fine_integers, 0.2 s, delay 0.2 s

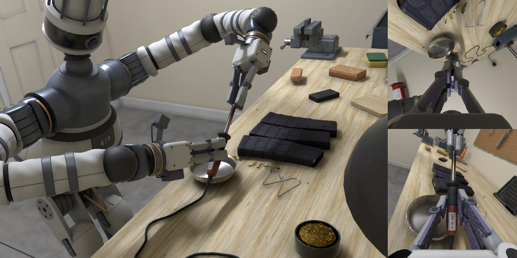R 476 -65 79, 37 89 -26, 88 -24 41, 20. L 481 55 151, 3 -79 -61, 85 -29 43, 4. Camera 853 -731 499, -48 76 -43, 86 50 -9
47617,-6470,7914,-15145,-15828,-15653,2025,48126,5509,15076,19745,11334,-5159,359

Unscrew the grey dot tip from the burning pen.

47527,-6409,7868,-15152,-15934,-16614,0,47597,5562,14957,14186,19453,-9241,0
